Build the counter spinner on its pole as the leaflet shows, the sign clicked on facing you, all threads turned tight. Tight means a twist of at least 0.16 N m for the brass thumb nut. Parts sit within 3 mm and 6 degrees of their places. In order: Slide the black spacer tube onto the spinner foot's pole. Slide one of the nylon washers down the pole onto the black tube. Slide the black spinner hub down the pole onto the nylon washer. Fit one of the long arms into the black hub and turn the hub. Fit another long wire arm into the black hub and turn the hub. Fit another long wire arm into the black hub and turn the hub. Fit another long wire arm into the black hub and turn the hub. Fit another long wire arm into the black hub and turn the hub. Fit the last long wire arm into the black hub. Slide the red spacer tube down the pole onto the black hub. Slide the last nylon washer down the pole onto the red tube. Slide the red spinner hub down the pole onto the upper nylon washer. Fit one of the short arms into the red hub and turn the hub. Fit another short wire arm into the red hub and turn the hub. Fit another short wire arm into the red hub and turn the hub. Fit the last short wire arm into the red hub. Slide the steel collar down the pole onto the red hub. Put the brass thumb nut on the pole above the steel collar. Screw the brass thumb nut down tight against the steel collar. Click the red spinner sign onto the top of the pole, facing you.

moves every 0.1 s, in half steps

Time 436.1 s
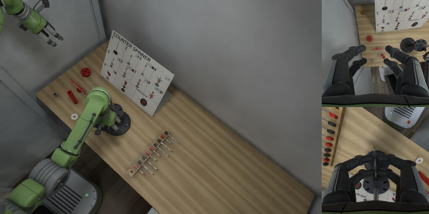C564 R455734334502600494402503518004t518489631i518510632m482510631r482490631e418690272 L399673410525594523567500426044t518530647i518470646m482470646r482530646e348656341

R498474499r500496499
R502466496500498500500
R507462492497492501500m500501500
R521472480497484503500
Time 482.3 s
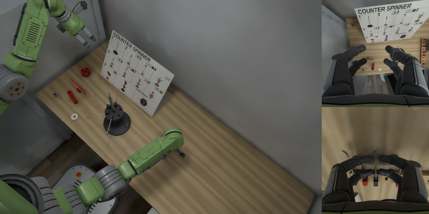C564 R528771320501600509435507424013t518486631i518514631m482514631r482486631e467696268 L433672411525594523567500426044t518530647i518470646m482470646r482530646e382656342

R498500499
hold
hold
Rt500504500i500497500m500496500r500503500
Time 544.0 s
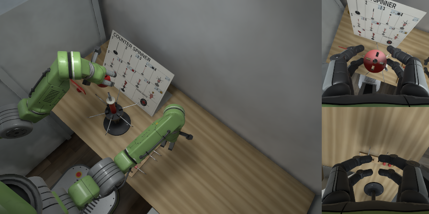C564 R528735321508600496461500408012t518486631i518514631m482514630r482486630e466683272 L455679369519587546592500462052t518534647i518466646m482465647r482535647e387672315

L500498496
L502500490r500479495
L506500481
L512500470m500523494
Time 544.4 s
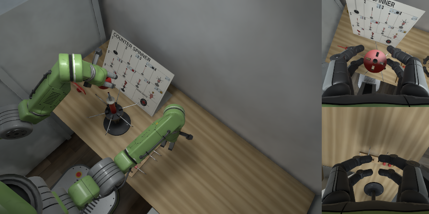C564 R528735321508600496461500408012t518486631i518514631m482514630r482486630e466683272 L456680367519587546592500462052t518534647i518466646m482465647r482535647e388672314

L516500461r500478495
L516502461499500502500
L513504469
L509506478m500524494
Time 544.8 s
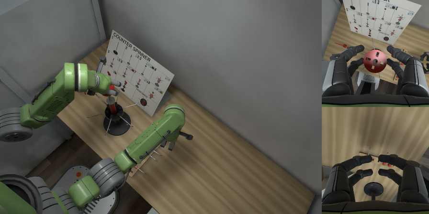C564 R528735321508600496461500408012t518486631i518514631m482514630r482486630e466683272 L460681359518587546592501462052t518534647i518466646m482465647r482535647e389671311

L503510488r500477495
L498512495
L496518498
L496524498r500476494
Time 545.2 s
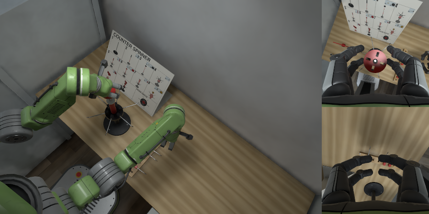C564 R528735321508600496461500408012t518486631i518514631m482514630r482486630e466683272 L461683358518587546592501462052t518534647i518466646m482465647r482535647e389673310

L496530498m500525494
L496532498
L496536498r500475494
L498542499
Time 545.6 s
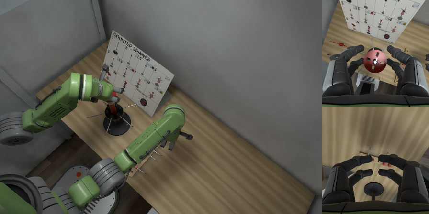C564 R528735321508600496461500408012t518486631i518514631m482514630r482486630e466683272 L461692358518587545592501462052t518534647i518466646m482465647r482535647e387678310

L498544499m500526494
L496542498
L496532498m500526493r500474493
L496518498
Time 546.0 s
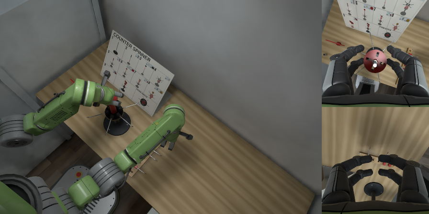C564 R528735321508600496461500408012t518486631i518514631m482514630r482486630e466683272 L461700358518587545592501462052t518534647i518466646m482465647r482535647e385683309

L496506498m500527493
hold
L498500499r500473493
hold
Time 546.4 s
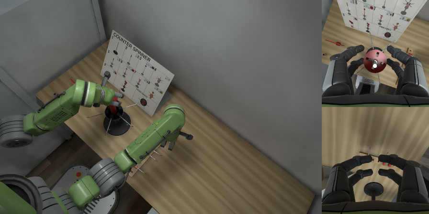C564 R528735321508600496461500408012t518486631i518514631m482514630r482486630e466683272 L461700358518587546592501462052t518534647i518466646m482465647r482535647e385683309

hold
Lm500528493r500472493
R499506502501502498500 Lt500506500i500494500m500521494r500479494
R498518504500506500500 Lt500511500i500489500m500515496r500485496
R498538510502512501500 Lm500513497r500487497
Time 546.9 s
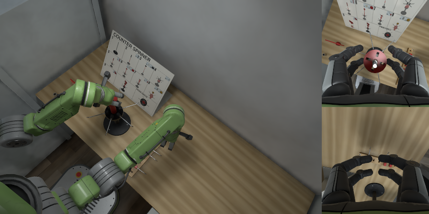C564 R528736322508600496459500409012t518486631i518514631m482514630r482486630e467684272 L461700358518587545592501462061t518539647i518462646m482465646r482535646e385683309

R500562515502520501500 Lm500512497r500489497
R502580520502526501500 Lm500510498r500490498
R501592524502528501500 Lm500508498r500492498
R500584522502526501500 L496498498m500507499r500494499
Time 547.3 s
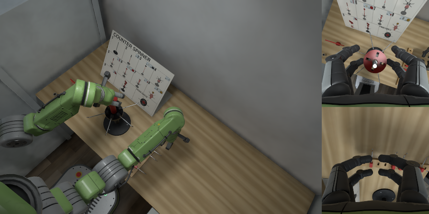C564 R529753326505600495444499417012t518486631i518514631m482514630r482486630e469688276 L461701358518587546592501462073t518545647i518456646m482464646r482536646e385683309

R500564515503520499500 Lm500505499r500496499
R499536508503514499500 L496496498m500503500r500497500
R497516503 Lm500502500r500499500
R497502501 Lm500500501r500500501
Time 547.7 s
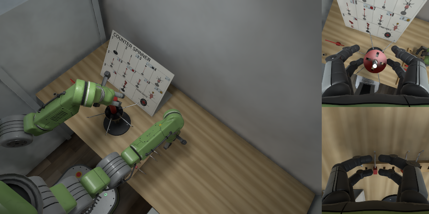C564 R530762328504600495436499423012t518486631i518514631m482514630r482486630e471689278 L461700358518587545592501462073t518545647i518456646m482463646r482537646e385683309

R498498499501500498500 Lm500499500r500502500
R498498499 Lm500498500r500503500
Lm500496500r500504500
Lm500494500r500506500
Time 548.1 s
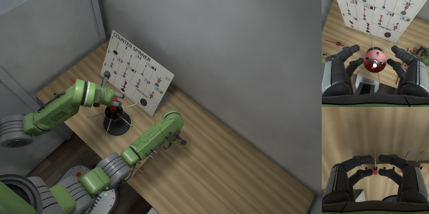C564 R530762328505600496436500423012t518486631i518514631m482514630r482486630e471689278 L461700358518587545592501462073t518545647i518456646m482461646r482539646e385683309

Lm500494500r500506500
L496496498
L496490498
L496480498
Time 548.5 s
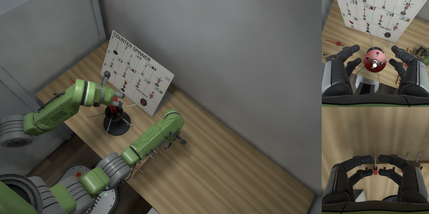C564 R530762328505600496436500423012t518486631i518514631m482514630r482486630e471689278 L461699358518587545592501462073t518545647i518456646m482456646r482545646e385683309

L495470496
L496462500499500497500
L496456509
L492462529498498495500
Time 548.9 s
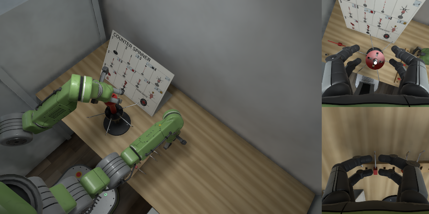C564 R530762328505600496436500423012t518486631i518514631m482514630r482486630e471689278 L460692359519587545592499462073t518545647i518456646m482456646r482545646e386679310

L485474552499498491500
L470488574498496488500
L449504583496496488500
L427518578496494490500
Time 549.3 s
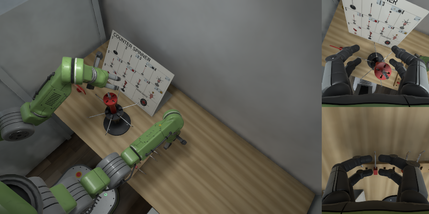C564 R530763328505600496436500423012t518486631i518514631m482514630r482486630e471689278 L455690373524587544593492464073t518545647i518456646m482456646r482545646e384680315

L412526568494494493500
L403532558493492497500
L401536548492492499500
L401542542489490500500
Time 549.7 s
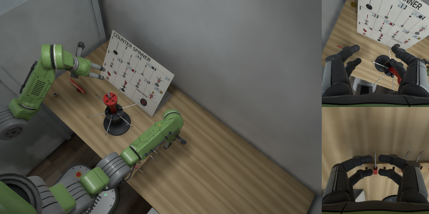C564 R529762328505600496436500423012t518486631i518514631m482514630r482486630e471689278 L436696386526588540594487469073t518545647i518456646m482456646r482545646e373685317

L401548537488488502500
L401552535488486504500
L403554532485486505500
L404558528484484507500
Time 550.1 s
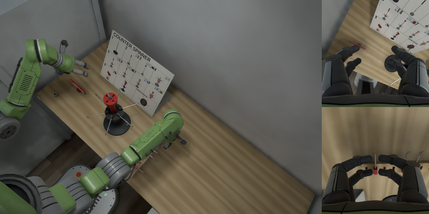C564 R530762328505600496436500423012t518486631i518514631m482514630r482486630e471689278 L415707393521592533597485479073t518545647i518456646m482456646r482545646e365688316

L406564524481482510500
L411568522478478511500
L418572521478476512500
L428572518479476515500
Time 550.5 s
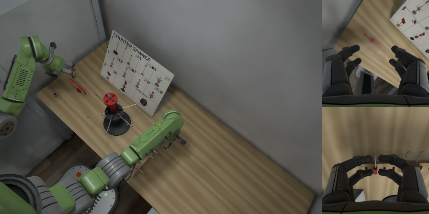C564 R529762328505600496436500423012t518486631i518514631m482514630r482486630e471689278 L396722398511597521599490496073t518545647i518456646m482456646r482545646e362690318

L438566514481476514500
L456554508484480513500
L472536504490486509500
L485518500495492507500
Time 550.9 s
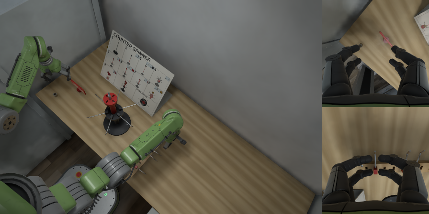C564 R530762328505600496436500423012t518486631i518514631m482514630r482486630e471689278 L386734400500600509599499511073t518545647i518456646m482456646r482545646e362690323

hold
hold
hold
hold
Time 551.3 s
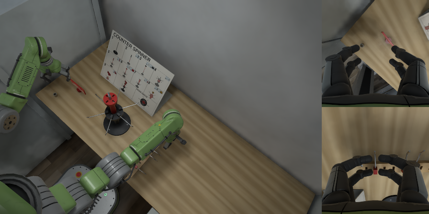C564 R529762328505600496436500423012t518486631i518514631m482514630r482486630e471689278 L385735400498600509599500512073t518545647i518456646m482456646r482545646e362690323

R498504499
R498510499501500503500
R498516499503500503500
R499522497503502503500
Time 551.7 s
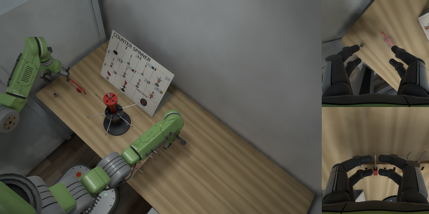C564 R529765329504600496436500423012t518486631i518514631m482514630r482486630e472689278 L385735400498600509599500512073t518545647i518456646m482456646r482545646e362690323

R499524497
R499524497
R498516499
R498510499
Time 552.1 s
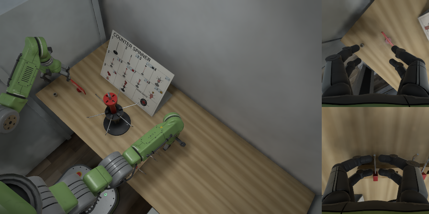C564 R529770328503600497435499424012t518486631i518514631m482514630r482486630e473690279 L385735400498600509599500512073t518545647i518456646m482456646r482545646e362690323

hold
hold
hold
Rt501506500i500495500m500495500r500505500
